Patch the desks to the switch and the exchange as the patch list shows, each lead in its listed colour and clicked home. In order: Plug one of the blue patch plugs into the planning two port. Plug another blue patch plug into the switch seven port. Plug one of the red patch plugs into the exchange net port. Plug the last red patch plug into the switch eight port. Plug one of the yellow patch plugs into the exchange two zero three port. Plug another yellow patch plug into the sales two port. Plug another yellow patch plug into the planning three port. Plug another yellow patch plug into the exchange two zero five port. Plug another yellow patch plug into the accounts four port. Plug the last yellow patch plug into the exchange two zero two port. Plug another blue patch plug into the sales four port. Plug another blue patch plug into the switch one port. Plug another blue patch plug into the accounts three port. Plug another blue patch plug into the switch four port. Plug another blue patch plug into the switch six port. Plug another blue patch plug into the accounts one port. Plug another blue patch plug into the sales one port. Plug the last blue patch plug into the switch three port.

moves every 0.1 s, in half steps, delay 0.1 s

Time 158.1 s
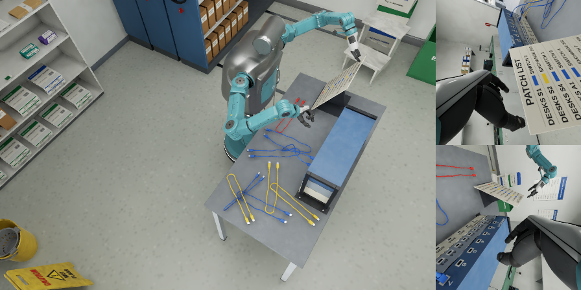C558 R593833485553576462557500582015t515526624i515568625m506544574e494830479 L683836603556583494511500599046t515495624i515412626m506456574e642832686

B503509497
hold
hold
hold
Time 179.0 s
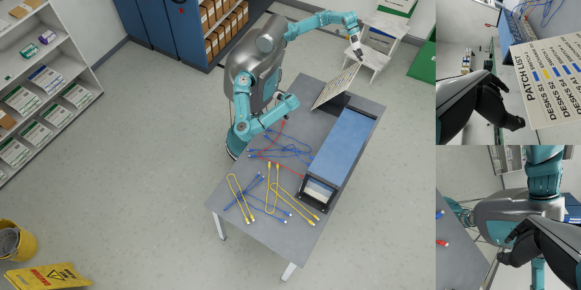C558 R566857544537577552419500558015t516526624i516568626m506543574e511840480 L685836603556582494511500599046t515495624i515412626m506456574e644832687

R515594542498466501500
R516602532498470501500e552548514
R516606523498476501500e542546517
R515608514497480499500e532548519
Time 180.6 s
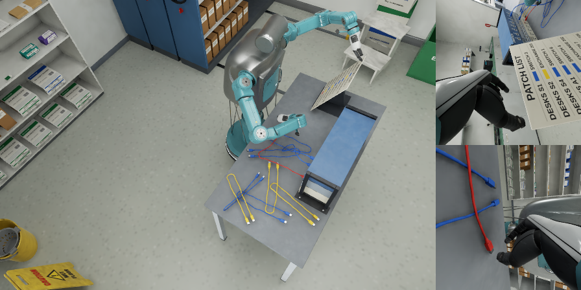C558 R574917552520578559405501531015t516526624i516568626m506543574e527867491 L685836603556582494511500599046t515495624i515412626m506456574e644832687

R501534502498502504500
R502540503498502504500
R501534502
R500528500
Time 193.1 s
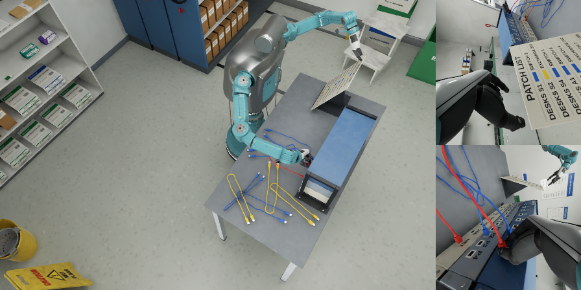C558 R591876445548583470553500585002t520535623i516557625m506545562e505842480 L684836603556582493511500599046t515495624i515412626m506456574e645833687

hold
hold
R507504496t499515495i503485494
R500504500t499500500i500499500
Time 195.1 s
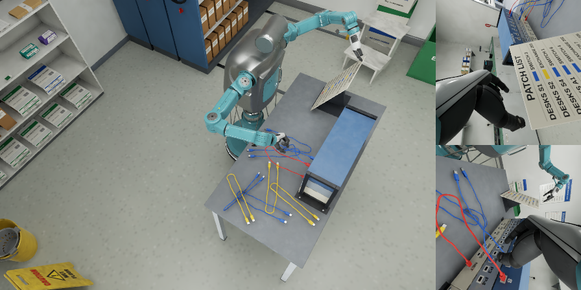C558 R561866466549582469553500585015t515526624i515567625m507543573e465830492 L685836603556582494511500599046t515495624i515412626m506456574e645833687

hold
hold
B500499500
B499495502
B498487506
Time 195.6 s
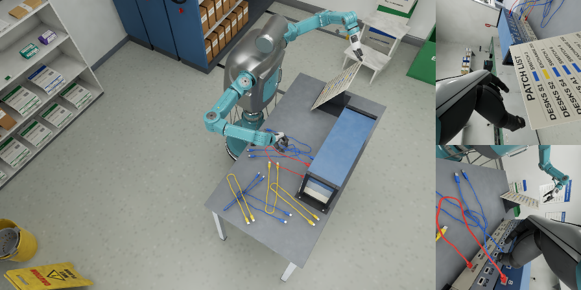C558 R561866467549582470553500585015t515526624i515567625m507544574e465830492 L685836603556582494511500599046t515495624i515412626m506456574e644833687

B497477510
R498502497 B495468513
B494460516
B494453520
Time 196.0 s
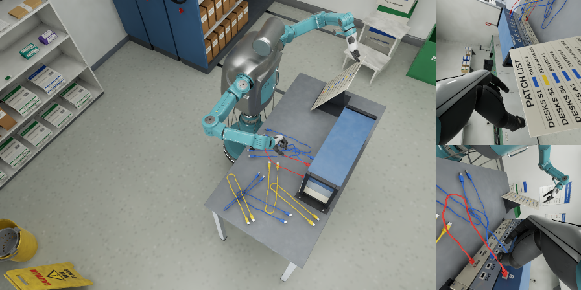C558 R558866459550582471550500587015t515526624i515567625m507544574e461830479 L677836600556582495508500600046t515495624i515412626m506456574e632833681

B493446523
B492441525
B492437526
B492435527
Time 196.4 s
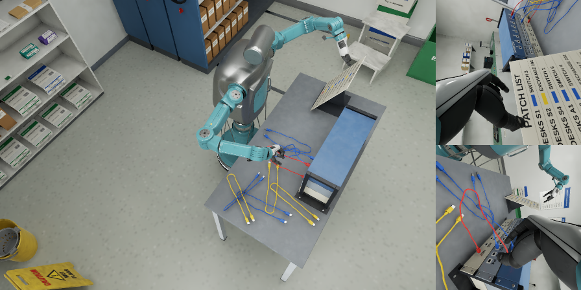C558 R552866443551582475543500590015t515526624i515567625m507544574e454830455 L661836592557582499501500600046t515495624i515412626m506456574e609833670

B492434528
B491434528
B491435528
B492438527
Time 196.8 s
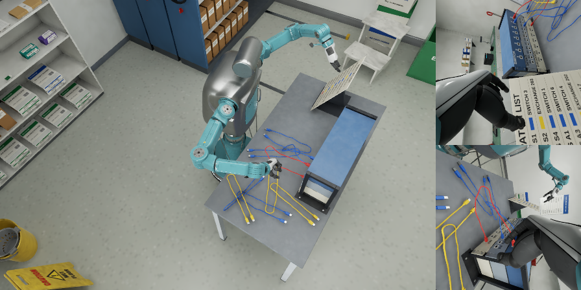C558 R547866424553582480535500594015t515526624i515567625m507544574e448830427 L643836582556582504492500600046t515495624i515412626m506456574e584833654

B493442525
B493447522
B494454519
B495461516
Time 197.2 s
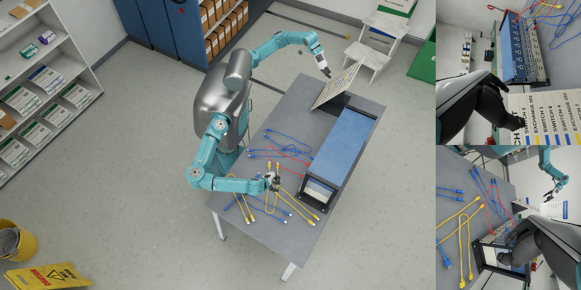C558 R544867407555582484528500596015t515526624i515567625m507544574e445830404 L628836571556582509485500599046t515495624i515412626m506456574e565833640

B496469513
B496478510
B498488506
hold
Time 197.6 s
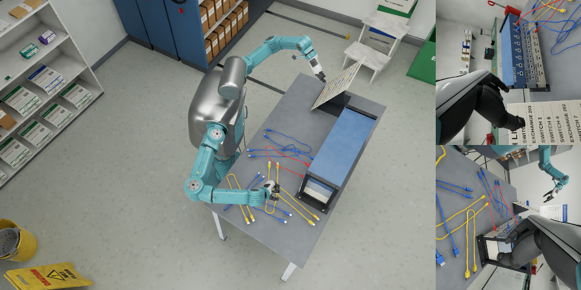C558 R543867398555582486525500597015t515526624i515567625m507544574e445830394 L621836565556582511481500598046t515495624i515412626m506456574e557833634

hold
hold
hold
hold
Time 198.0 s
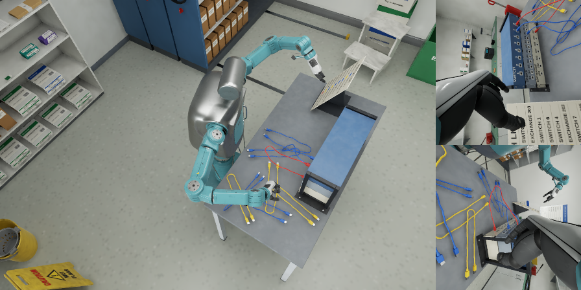C558 R544866399555582486525500597015t515526624i515567625m507544574e445830394 L621836566556582511481500598046t515495624i515412626m506456574e557833634

hold
hold
R519516494499506498500
R543534487500512496500
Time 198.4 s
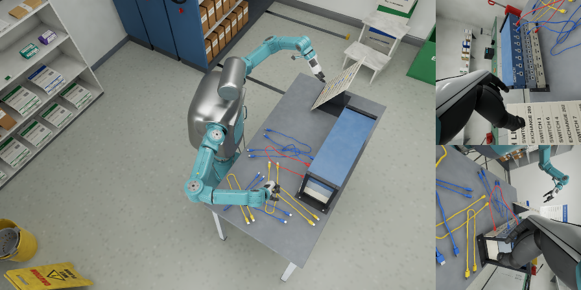C558 R545867398556582485526500596015t515526624i515567625m507544574e446831394 L621836566556582511481500598046t515495624i515412626m506456574e557833634

R559548482500518496500
R566554478497522495500
R573560479496524493500
R578564476497528490500
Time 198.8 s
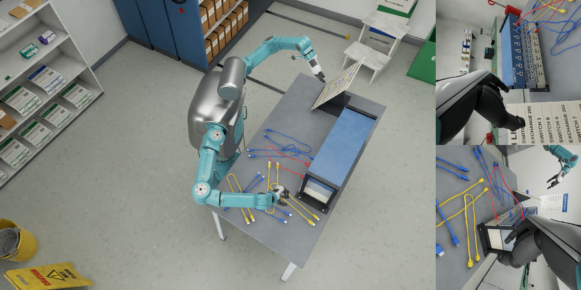C558 R559879393556579476540500592015t515526624i515567625m507544574e455836392 L621836566556582511481500598046t515495624i515412626m506456574e557833634

R583566476495530491500
R581566477495530491500
R581564477494528490500
R578566476493528492500
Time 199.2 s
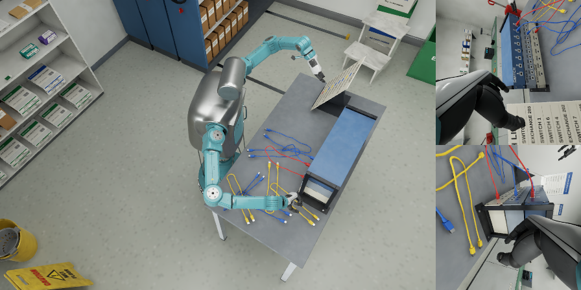C558 R576892387554575462558499581015t515526624i515567625m507544574e468845392 L621836566556582511481500598046t515495624i515412626m506456574e557833634

R573570479493528492500e567534512
R563570482494526494500
R548568487494520494500
R532568491495514496500
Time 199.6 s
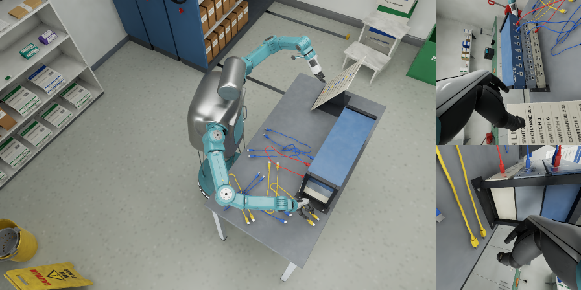C558 R589907383549571450572500570015t515526624i515567625m507544574e481853395 L621836566556582511481500598046t515495624i515412626m506456574e557832634

R519562494496508498500
R510554494
R503532498
hold
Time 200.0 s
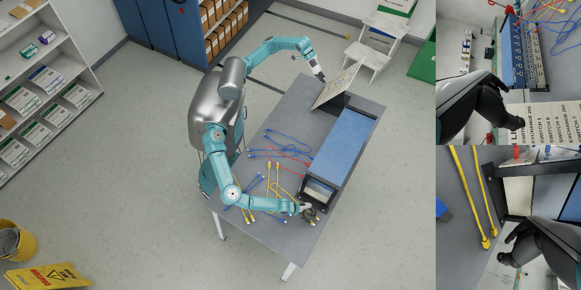C558 R592917382548570447574500567015t515526624i515567625m507544574e485858398 L621836566556582511481500598046t515495624i515412626m506456574e557832634

R500500500
hold
R499504498500502500500
R500518500
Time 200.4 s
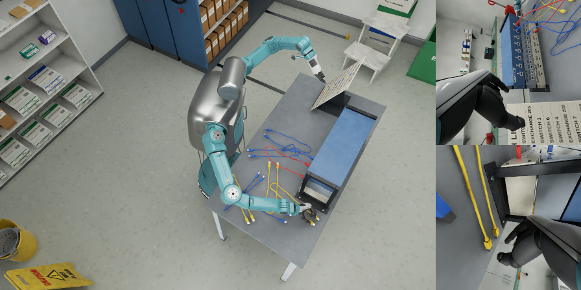C558 R592918382548570447574500567015t515526624i515567625m507544574e485858398 L621836566556582511481500598046t515495624i515412626m506456574e557832634

R500534500499502498500
R500538500
R500534500
R500528500500502500500
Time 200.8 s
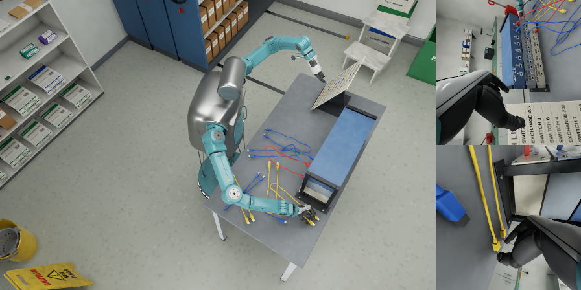C558 R592925382548570446575500566015t515526624i515567625m507544574e487862400 L621836566556582511481500598046t515495624i515412626m506456574e557832634

R499522498
R500514500
hold
hold
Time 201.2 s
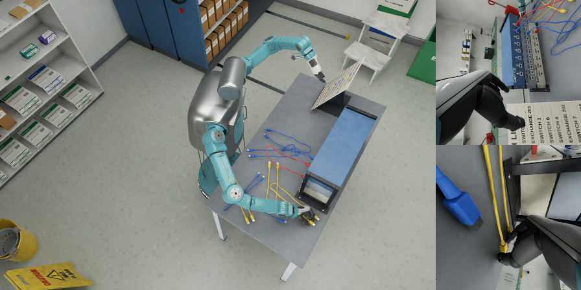C558 R592928382547570446575500566015t515526624i515567625m507544574e488863401 L621836566556582511481500598046t515495624i515412626m506456574e557832634

hold
Rt500504501i500495500
hold
Rt500504500i500495500
Rt500506500i500494500
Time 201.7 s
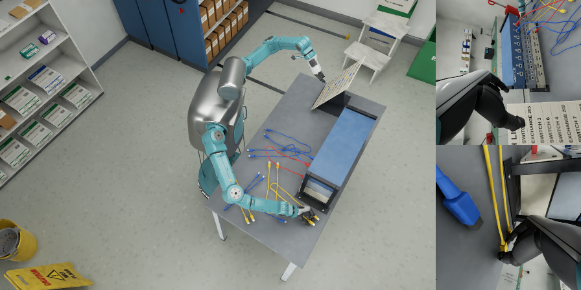C558 R592928382547569446575500566009t515529625i516563626m507544574e488863401 L621836566556582511481500598046t515495624i515412626m506456574e557832634

Rt500506500i500494500
Rt500505500i501494500
Rt500501499i500497499
Rt501511496i502488495m500500499
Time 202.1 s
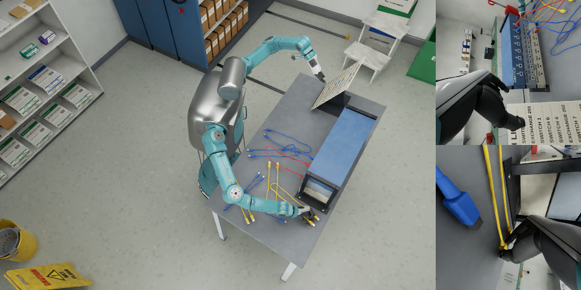C558 R592928382547569446575500566005t515532625i516559626m507544574e488863401 L621836566556582511481500598046t515495624i515412626m506456574e557832634

Rt502522491i504479490m500500497
Rt503529488i505473487
Rm500500497
R498502501t504527489m500500497
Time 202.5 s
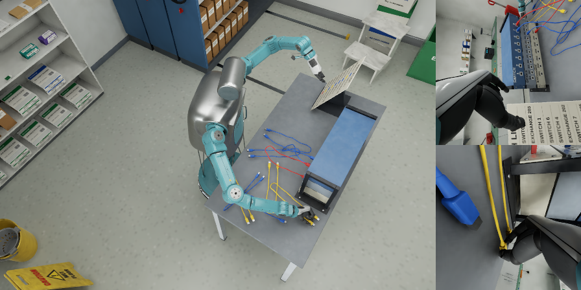C558 R592928382547569446575500566002t514534624i517557625m507544571e488863401 L621836566556582511481500598046t515495624i515412626m506456574e557832634

Rm500500497
Rm500500497
hold
Rt506527489m500500497
hold
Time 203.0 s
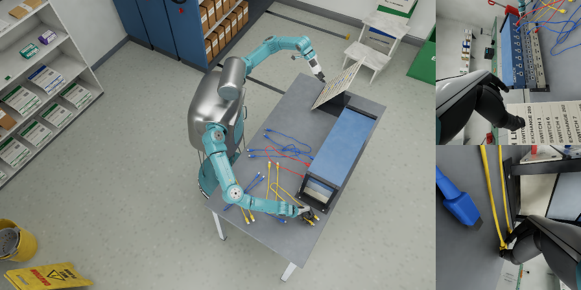C558 R592928382547569446575500566002t514534624i517557625m507544567e488863401 L621836566556582511481500598046t515495624i515412626m506456574e557832634

hold
R500488500m500500497
R499466503
R498440504
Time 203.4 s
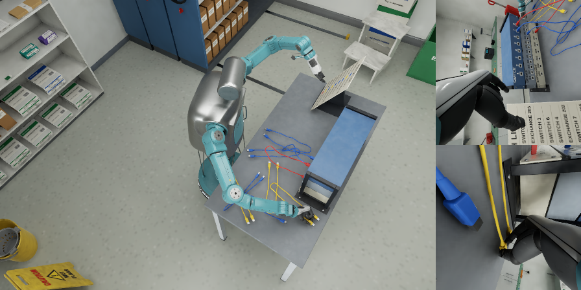C558 R592926382547570446575500566002t515534624i517557625m507544564e487862400 L621836566556582511481500598046t515495624i515412626m506456574e557833634

R497428506
R495418507
R496406509
R495398512
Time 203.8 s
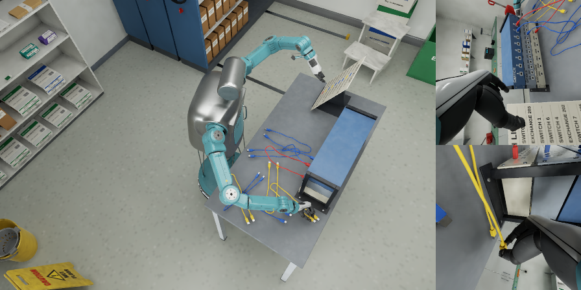C558 R591910383547569446576500566002t515534624i517557625m507544563e481856396 L621836566556582511481500598046t515495624i515412626m506456574e557832634

R496394516e484454484
R495394519
R494392522
R494394526500498500500t506527488m500501500
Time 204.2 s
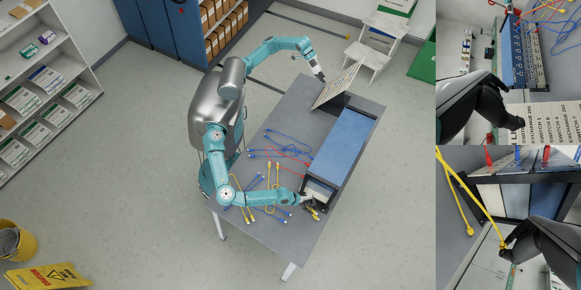C558 R590888387547569446575500566002t515534624i517557625m507544563e478847393 L621836566556582511481500598046t515495624i515412626m506456574e557833634

R493396532
R495400540500496500500
R495402547
R493408557501496502500
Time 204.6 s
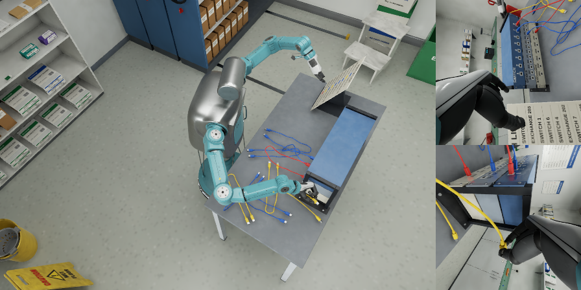C558 R588866395549569446574500567002t517534624i517558625m507545563e479841393 L621836566556582511481500598046t515495624i515412626m506456574e557833634

R493418568501496502500
R494436582500496500500
R495456595500494500500
R495478604501494502500e537488509
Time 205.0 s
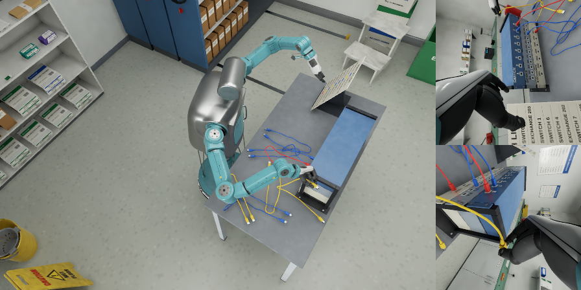C558 R587850410550569448572500569002t517535624i517558625m507545563e485838394 L621836566556582511481500598046t515495624i515412626m506456574e557833634

R496496606501494502500
R499510607500494500500
R499518607500494500500
R499522607500494500500
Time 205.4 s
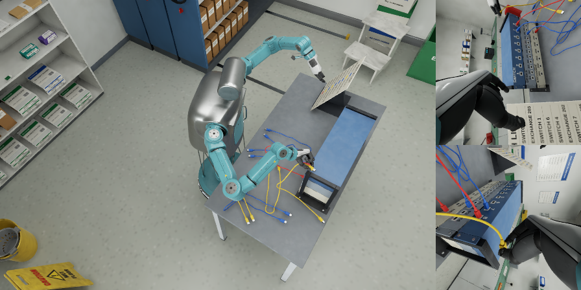C558 R586850433552570450569500572002t517535624i517558625m507545563e495838397 L621836566556582511481500598046t515495624i515412626m506456574e557833634

R501528606501492502500
R501534603501492502500
R505538601502494499500t503526489
R505542601502494499500e561518546
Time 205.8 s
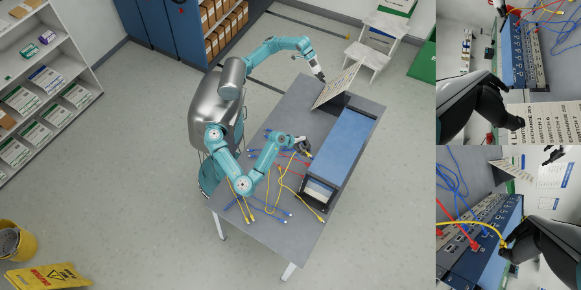C558 R586856455554570453565501576002t517535624i517558625m507545563e508842404 L621836566556582511481500598046t515495624i515412626m506456574e557833634

R507544600500494500500
R507550597500494500500
R510554594501494502500
R512558590500494500500
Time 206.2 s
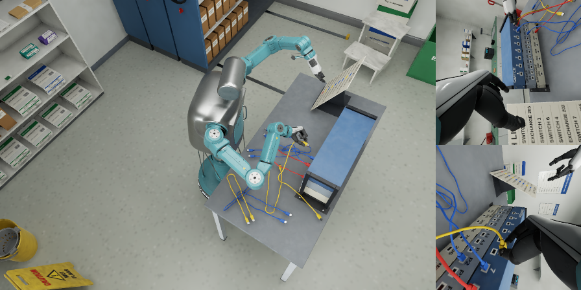C558 R588866476556570455562500578002t517535624i517558625m507545563e520847416 L621836566556582511481500598046t515495624i515412626m506456574e557833634

R513562587500494500500
R518568580500494500500
R526574573500494500500
R534582559502494499500e518538552
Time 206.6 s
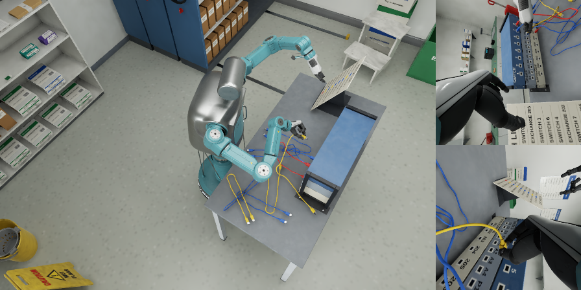C558 R592880494557570457559501580002t517535624i517558625m507545563e528856429 L621836566556582511481500598046t515495624i515412626m506456574e557833634

R544588544
R552588526500496500500
R554586510
R555580496
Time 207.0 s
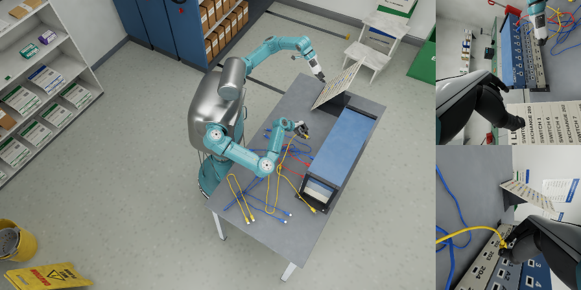C558 R601898503558570459557501582002t517535624i517558625m507545563e529864438 L621836566556582511481500598046t515495624i515412626m506456574e557833634

R552572486
R548560479
R542552476
R535542477
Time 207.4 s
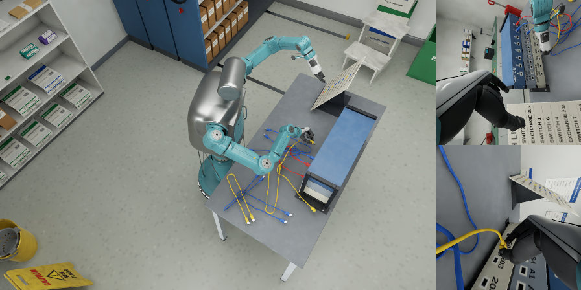C558 R612912500558570459557501582002t517535624i517558625m507545563e529868442 L621836566556582511481500598046t515495624i515412626m506456574e557833634

R528534481
R520522486
R509510492
hold
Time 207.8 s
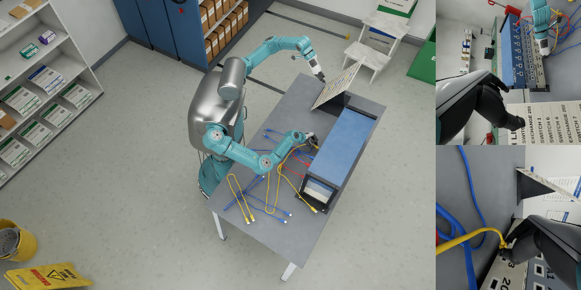C558 R617919497558570459557501582002t517534624i517558625m507545563e529869444 L621836566556582511481500598046t515495624i515412626m506456574e557833634

hold
hold
hold
hold
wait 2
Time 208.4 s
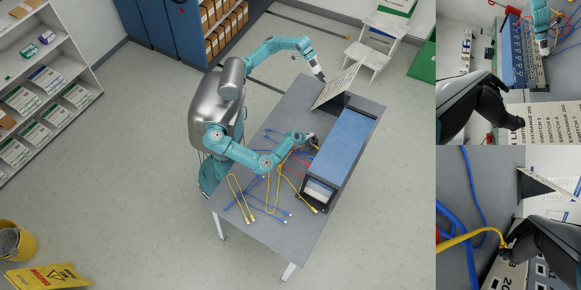C558 R617919497558570459557501582002t517534624i517558625m507545563e529869444 L621836566556582511481500598046t515495624i515412626m506456574e557833634

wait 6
R502500499
R505500497
R510498497499498498500e504490500
R510498497
R510498494t502525489i504473486
